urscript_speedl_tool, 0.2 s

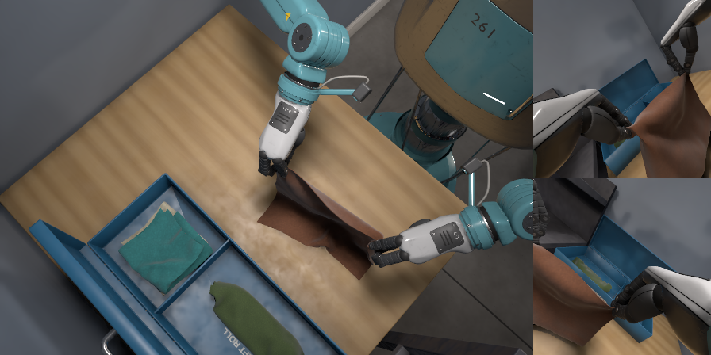R 29 725 237, -1 97 -24, -58 -20 -79, 0, tips 14 39 125, 23 47 125, 5 48 125. L 189 729 102, -49 87 -4, 78 45 43, 0, tips 13 -41 125, 22 -50 126, 4 -50 126. Base. Camera 1773, 1 96 29, 100 -1 0

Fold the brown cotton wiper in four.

speedl(in_tool([-0.003, -0.056, 0.032, 0.05, 0.00, 0.01]), a=5) # right
rq_move(255) # right
set_thumb([0.000, 0.000, 0.000]) # right
set_index([0.000, 0.000, 0.000]) # right
set_middle([0.000, 0.000, 0.000]) # right
speedl(in_tool([0.014, 0.061, 0.020, -0.03, -0.02, 0.00]), a=5) # left
rq_move(255) # left
set_thumb([0.000, 0.000, 0.000]) # left
set_index([0.000, 0.000, 0.000]) # left
set_middle([0.000, 0.000, 0.000]) # left
set_base([0.000, 0.000, 0.00])
